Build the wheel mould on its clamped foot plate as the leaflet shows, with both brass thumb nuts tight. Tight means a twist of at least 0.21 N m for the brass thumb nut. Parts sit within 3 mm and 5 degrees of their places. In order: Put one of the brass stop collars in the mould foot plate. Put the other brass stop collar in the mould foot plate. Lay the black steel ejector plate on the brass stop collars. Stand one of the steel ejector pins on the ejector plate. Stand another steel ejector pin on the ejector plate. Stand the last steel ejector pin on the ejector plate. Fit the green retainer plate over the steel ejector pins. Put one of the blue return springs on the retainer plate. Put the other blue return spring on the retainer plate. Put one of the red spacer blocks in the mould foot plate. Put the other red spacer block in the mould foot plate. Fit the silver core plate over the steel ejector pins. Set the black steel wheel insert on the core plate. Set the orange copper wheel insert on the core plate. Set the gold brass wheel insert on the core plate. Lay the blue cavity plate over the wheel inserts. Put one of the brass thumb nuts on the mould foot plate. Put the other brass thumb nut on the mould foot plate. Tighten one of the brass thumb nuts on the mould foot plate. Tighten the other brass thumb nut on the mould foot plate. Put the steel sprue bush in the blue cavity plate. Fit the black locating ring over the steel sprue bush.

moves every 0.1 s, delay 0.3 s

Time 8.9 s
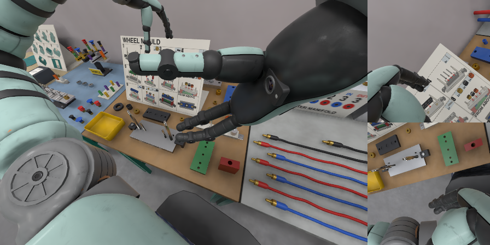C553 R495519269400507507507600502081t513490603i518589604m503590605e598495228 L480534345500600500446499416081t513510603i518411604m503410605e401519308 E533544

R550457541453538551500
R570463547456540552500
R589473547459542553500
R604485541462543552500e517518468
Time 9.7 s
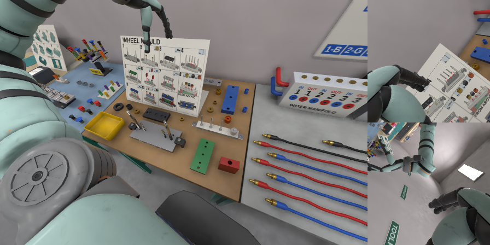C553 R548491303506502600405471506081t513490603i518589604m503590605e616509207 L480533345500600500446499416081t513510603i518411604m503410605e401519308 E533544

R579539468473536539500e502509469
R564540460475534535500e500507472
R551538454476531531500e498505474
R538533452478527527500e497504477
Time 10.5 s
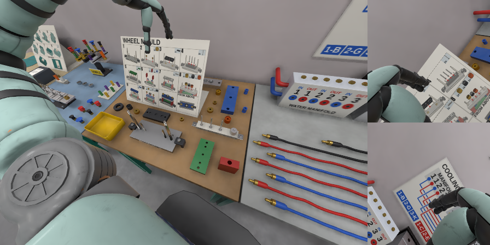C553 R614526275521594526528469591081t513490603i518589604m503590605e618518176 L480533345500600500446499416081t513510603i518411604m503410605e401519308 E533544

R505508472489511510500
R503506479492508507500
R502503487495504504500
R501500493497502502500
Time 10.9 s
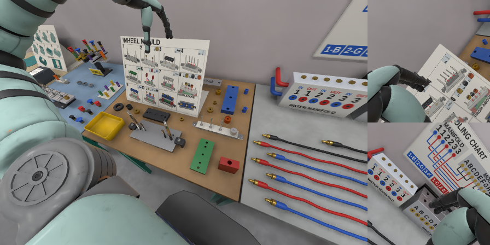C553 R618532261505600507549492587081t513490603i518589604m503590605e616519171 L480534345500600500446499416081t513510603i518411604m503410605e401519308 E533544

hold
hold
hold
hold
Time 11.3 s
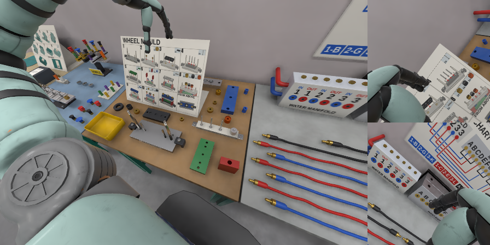C553 R619534256500600500554500584081t513490603i518589604m503590605e616519169 L480534345500600500446499416081t513510603i518411604m503410605e401519308 E533544

hold
R498498498
R498497498
hold
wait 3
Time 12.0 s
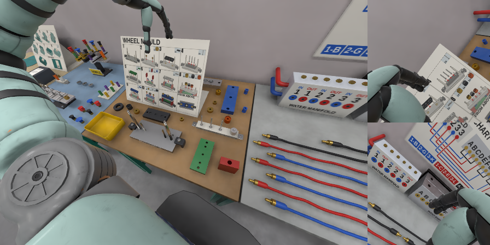C553 R618534256500600500554500584081t513490603i518589604m503590605e616519169 L480534345500600500446499416081t513510603i518411604m503410605e401519308 E533544

hold
Li501500500m501500500
Li502500500
Lm502500500
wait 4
L501513497501506500500t500496501i500508501m500505500
L503528494501512500500t500490501i500513501m500511500
L503537493500515499500t500489501i500514501m500512500
L504543492500517499500t500487500i500511500m500512500
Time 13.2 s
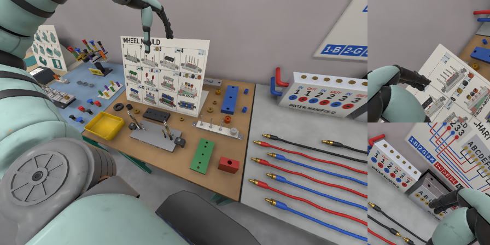C553 R618534256500600500554500584081t513490603i518589604m503590605e616519169 L480534345500600500445500417081t513510603i520411604m505411605e400519307 E533544

L505545491500518500500t500489500i500511500m500512500
L505546491500518500500t500488500i500511500m500512500
L504546492500518499500t500488500i500506500m500512500
L504545492499519499500t500489499i500504499m500504499
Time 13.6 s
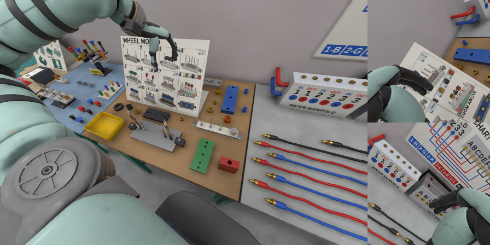C553 R618534256500600500554500584081t513490603i518589604m503590605e616519169 L482550343500600501429500430062t513499605i520426606m505423605e396521303 E533544

L504545492499518500500t500501500i500502500m500501500
L504546492500518500500t500498500i500502500m500502500
L504545492500518499500t501488498i500507499m500508499
L504544493500517499500t500499500i500501500m500502500
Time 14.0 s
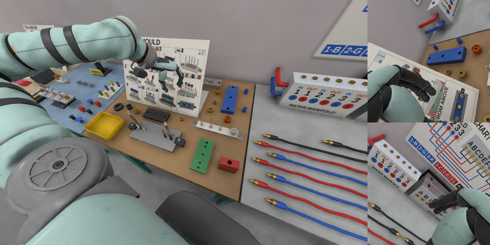C553 R618534256500600500554500584081t513490603i518589604m503590605e616519169 L484573339500600500410500456036t513484604i520436605m505436605e395523303 E533544

L503537494500514500500t500490498i500505499m500505499
L502528496501510500500t499505501i500497501m500498501
L500515498501506500500
L499503498500502500500
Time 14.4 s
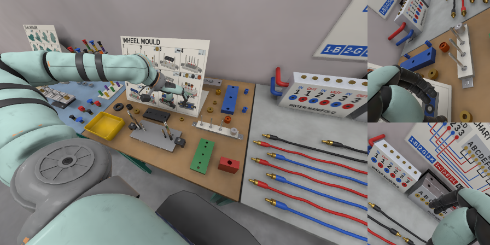C553 R618534256500600500554500584081t513490603i518589604m503590605e616519169 L486594336501600499402501480027t513480604i520440605m505440605e398528309 E533544

Li500499500
hold
hold
hold
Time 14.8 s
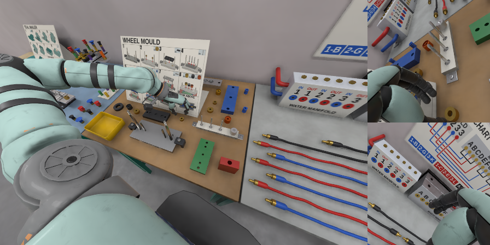C553 R618534256500600500554500584081t513490603i518589604m503590605e616519169 L486600335501600500401501488032t512483605i520438606m505438605e399530310 E533544

hold
hold
L499498500
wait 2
L500510499
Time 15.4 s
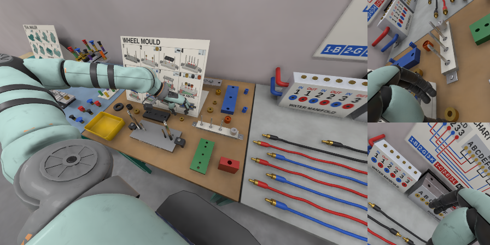C553 R618534256500600500554500584081t513490603i518589604m503590605e616519169 L486600335501600500401501488033t512483605i520438605m505438605e399530310 E533544

L501520498
L500520498500500501500
L499515499
L500507499
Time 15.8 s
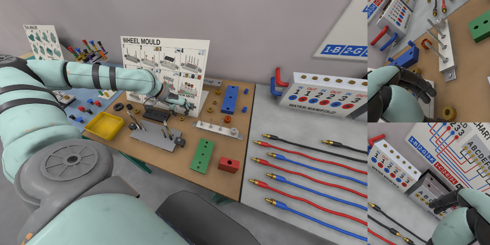C553 R618534256500600500554500584081t513490603i518589604m503590605e616519169 L486603335501600500401500488033t512483605i520438605m505438605e399531311 E533544

L500501499
hold
Lt500496500i500503500m500503500
Lt500494500i500505500m500506500
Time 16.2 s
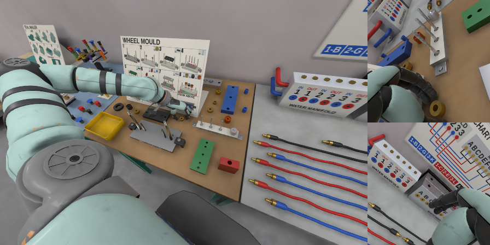C553 R618534256500600500554500584081t513490603i518589604m503590605e616519169 L487609335500600500401500488033t512483605i520438605m505438605e400534313 E533544

Li500505500
Lt500495500i500506500m500506500
Lt500495500i500506500m500506500
Li500506500m500506500
Lt500495500i500506500m500506500
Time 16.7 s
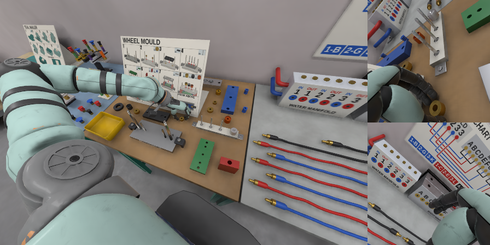C553 R618534256500600500554500584081t513490603i518589604m503590605e616519169 L487609335500600500401500488024t512479605i520442605m505443606e400534313 E533544

Lt500500499i500506500m500501500
Lt501495498i500502499m500503498
Lt501488496i499504498m500505497
Lt502483495i499505497m499507496
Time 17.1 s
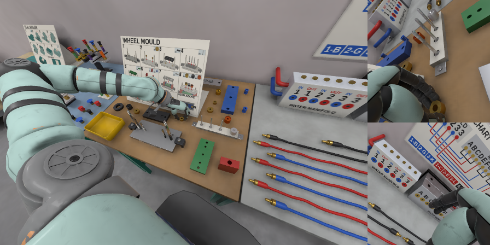C553 R618534256500600500554500584081t513490603i518589604m503590605e616519169 L487609335500600500401500488015t512476605i520448606m506448606e400534313 E533544

Lt501487497i499505498m499505498
L499497499m499506498
L499487499
L500475499t501487496i499506498
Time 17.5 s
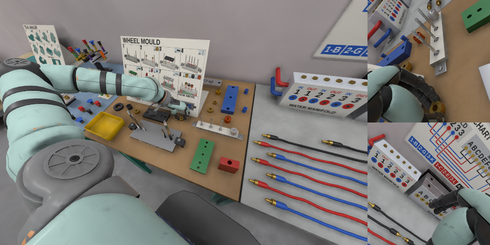C553 R618534256500600500554500584081t513490603i518589604m503590605e616519169 L487609335500600500401500488013t513475604i520449605m506449605e400534313 E533544

L500465499
L499462499m500507497
L500467499t501486496i499507498
L500475499t501485495m500508496
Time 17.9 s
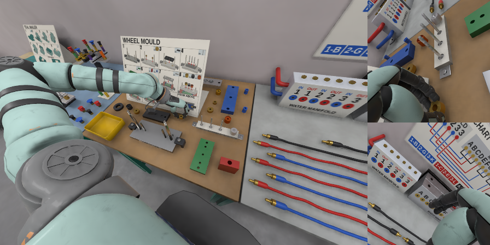C553 R618534256500600500554500584081t513490603i518589604m503590605e616519169 L487603335500600500401500488013t513474604i520449605m505449606e400532312 E533544

L500486500t501484494i498508497
hold
Lt501484495
hold
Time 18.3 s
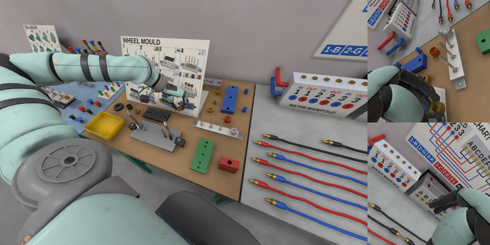C553 R618534256500600500554500584081t513490603i518589604m503590605e616519169 L487589335500600500401500488012t513474604i520449605m505449605e398527308 E533544

Lt501489497i500505499m500506498
B498505502
B494514504
Li499505498 B490524507
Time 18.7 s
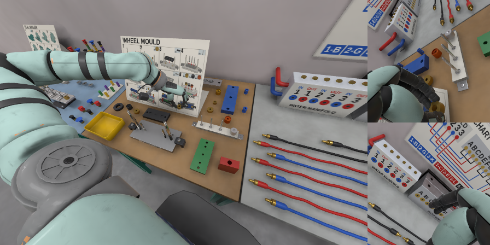C553 R618534256500600500554500584081t513490603i518589604m503590605e616519169 L487589335500600500401500488012t513474604i519449605m505449605e398527308 E533544

L493499500 B487533510
R493496501 B483541513
B480548515
B477554516
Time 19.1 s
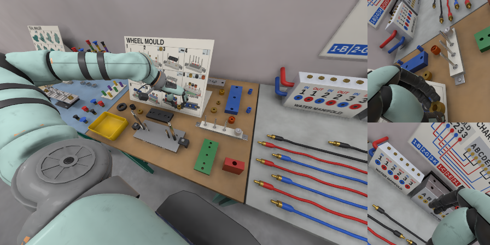C553 R617534256499600500554501584081t513490603i518589604m503590605e612519170 L486589335499600500401499488012t513474604i520449605m505449606e393527308 E533544

B476557518
B475559519
B474561519
B475560518
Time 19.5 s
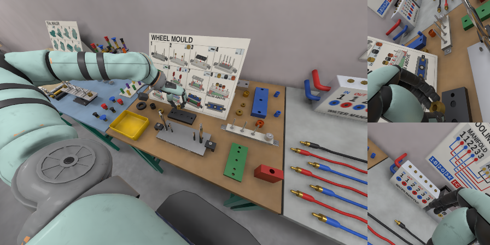C553 R618534256500600500554501584081t513490603i518589604m503590605e612519170 L486589335500600500401499487013t513474604i520449605m505449606e393527308 E533544

B476557517
B478552516
B480547515
B483539513
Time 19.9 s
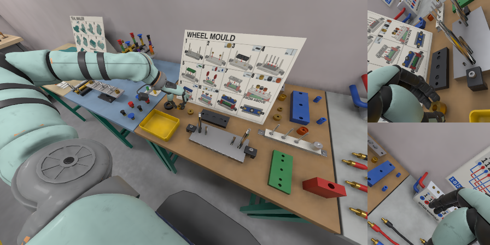C553 R618533256500600500554500584081t513490603i518589604m503590605e616519168 L487589335500600500401500488013t513474604i520449605m505449606e398527308 E533544

L503498498501500500500 B487531510
B491522507
B495512503
hold
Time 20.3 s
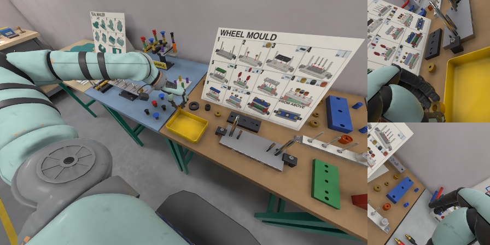C553 R619533256500600499554500584081t513490603i518589604m503590605e616519169 L487589335500600500401500488013t513474604i520449605m505449606e397527308 E533544

hold
hold
hold
hold
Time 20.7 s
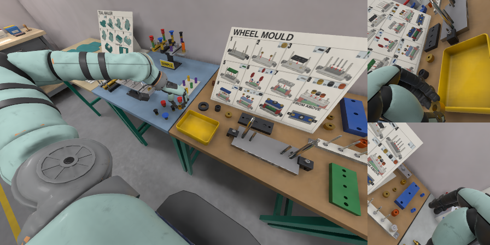C553 R619534256500600499554500584081t513490603i518589604m503590605e616519168 L487589335500600500401500488013t513474604i520449605m505449606e399527308 E533544

hold
hold
hold
E499500
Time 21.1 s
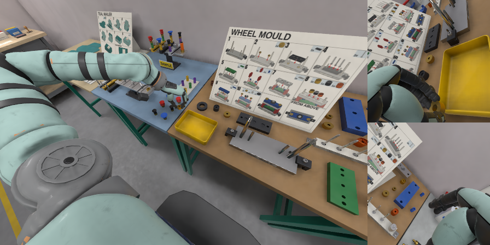C553 R618534256500600500554500584081t513490603i518589604m503590605e616519169 L487589335500600500401500487013t513474604i520449605m505449606e397527308 E533544

E484498
E455494
E421489
E395486
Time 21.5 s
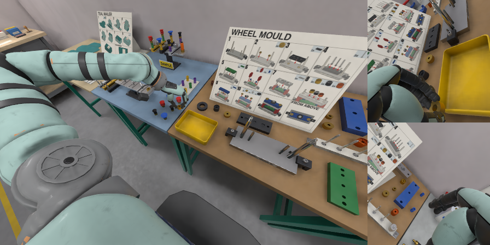C553 R618534256500600500554500584081t513490603i518589604m503590605e616519169 L487589335500600500401500487013t513474604i520449605m505449606e397527308 E533544

E386485
E396486
E423489
hold
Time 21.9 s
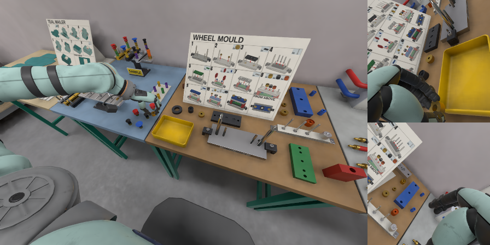C552 R606534287500600500529500596081t513490603i518589604m503590605e627519202 L458589327500600500408500461013t513474604i520449605m505449606e379527276 E517542

hold
hold
hold
hold
